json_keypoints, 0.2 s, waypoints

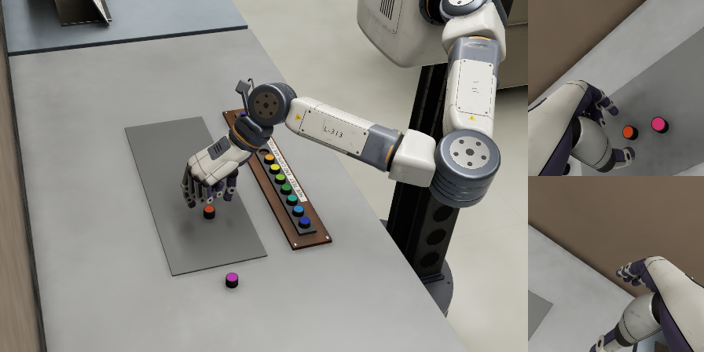R 626 -94 336, 0 0 -100, 100 0 0, 96, tips 15 -12 123, 21 106 124, 4 106 125, -13 107 122, -28 104 102. L 578 273 48, 0 0 -100, -100 1 0, 33, tips 15 -13 124, 16 -80 125, 6 -44 74, -10 -40 66, -22 -39 59. Camera 842 1191 887, -29 -72 -63, -94 33 5
{"right": {"points": [626.2, -94.0, 456.0, 568.2, -94.0, 336.0, 684.2, -94.0, 336.0], "thumb": [14.9, -12.0, 123.1], "index": [21.1, 105.6, 124.2], "middle": [3.9, 106.3, 125.3], "ring": [-12.6, 106.7, 121.6], "little": [-28.1, 104.4, 102.2]}, "left": {"points": [577.7, 273.1, 168.4, 550.9, 273.4, 48.5, 604.2, 273.1, 48.4], "thumb": [15.3, -13.5, 124.4], "index": [15.6, -79.7, 125.4], "middle": [6.1, -43.9, 73.8], "ring": [-9.8, -40.3, 65.8], "little": [-21.7, -38.7, 59.5]}}

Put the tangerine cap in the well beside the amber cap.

{"right": {"points": [626.0, -94.0, 456.1, 568.0, -94.0, 336.1, 684.0, -93.9, 336.1]}, "left": {"points": [577.5, 272.2, 167.0, 551.0, 272.4, 46.9, 604.2, 272.2, 47.0], "thumb": [15.3, -13.6, 124.5], "index": [15.6, -80.2, 125.7], "middle": [6.1, -43.9, 73.6], "ring": [-9.8, -40.3, 65.4], "little": [-21.4, -38.8, 59.0]}}
